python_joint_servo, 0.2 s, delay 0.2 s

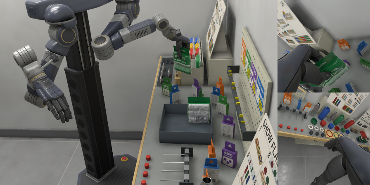R joints 104 37 -41 120 62 -109 -22, 290 -446 1108, 0 -1 -100, 100 0 0, 96, tips 15 -12 123, 21 106 124, 4 106 125, -13 107 122, -28 104 102. L joints -71 69 90 128 -85 -65 18, 355 297 1079, 1 4 -100, -31 -95 -4, 12, tips 15 -31 125, 21 -59 126, 4 -57 126, -13 -53 122, -28 -53 109. Torso joints 696. Base. Camera 1200 -979 1708, -60 64 -48, 76 64 -9
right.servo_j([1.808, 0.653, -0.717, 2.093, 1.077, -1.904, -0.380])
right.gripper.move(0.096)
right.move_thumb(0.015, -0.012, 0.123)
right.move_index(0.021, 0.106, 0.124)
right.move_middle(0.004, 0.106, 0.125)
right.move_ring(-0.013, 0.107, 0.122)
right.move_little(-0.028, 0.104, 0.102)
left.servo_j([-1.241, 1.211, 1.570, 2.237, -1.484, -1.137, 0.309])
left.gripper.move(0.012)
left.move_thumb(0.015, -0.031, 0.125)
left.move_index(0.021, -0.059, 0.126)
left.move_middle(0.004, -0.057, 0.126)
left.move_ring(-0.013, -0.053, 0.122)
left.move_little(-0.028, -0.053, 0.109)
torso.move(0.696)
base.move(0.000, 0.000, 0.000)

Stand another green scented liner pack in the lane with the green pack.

right.servo_j([1.808, 0.651, -0.717, 2.093, 1.076, -1.904, -0.381])
left.servo_j([-0.857, 1.150, 1.590, 2.414, -0.905, -1.266, -0.569])
left.gripper.move(0.000)
left.move_thumb(0.015, -0.037, 0.124)
left.move_index(0.021, -0.057, 0.126)
left.move_middle(0.004, -0.055, 0.124)
left.move_ring(-0.012, -0.051, 0.122)
